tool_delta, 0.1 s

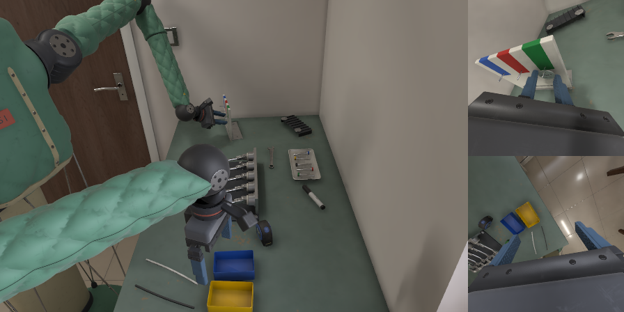R -73 551 474, 0 100 0, -37 0 -93, 110. L -98 778 1479, 75 47 46, 14 58 -81, 31. Base. Camera 883, -4 56 83, 100 6 0

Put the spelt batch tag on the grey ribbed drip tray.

R500500500500500500500 L495499491500500500496 B500500500
